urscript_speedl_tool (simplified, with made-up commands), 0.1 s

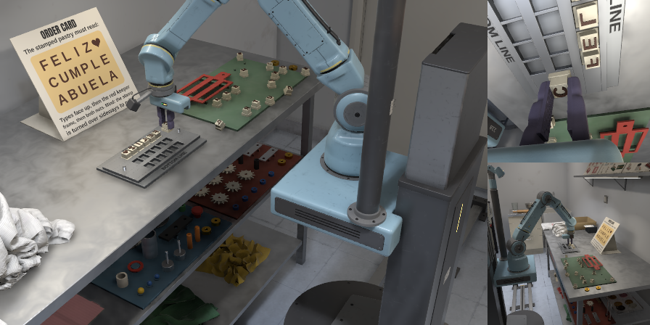R -221 818 1459, -1 100 0, -84 -1 54, 17. Base. Camera 1739, -1 55 84, 100 1 0

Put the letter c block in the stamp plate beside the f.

speedl(in_tool([-0.004, 0.005, 0.066, 0.00, 0.00, 0.00]), a=5)
rq_move(220)
set_base([0.000, 0.000, 0.00])
